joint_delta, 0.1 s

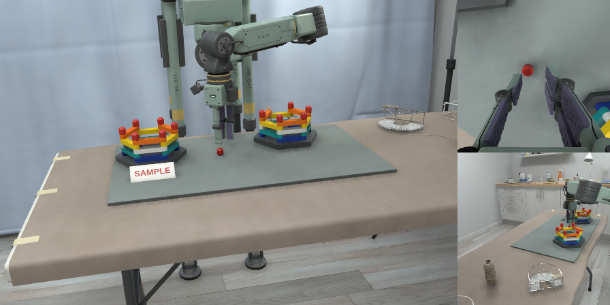R joints -54 105 86 119 74 86 60, 638 -55 65, -1 0 -100, -81 59 1, 33. Torso joints 551. Base. Camera 1828 -242 470, -92 16 -36, 18 98 -4

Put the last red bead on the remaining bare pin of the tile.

R512494511497513490493500 B500500500
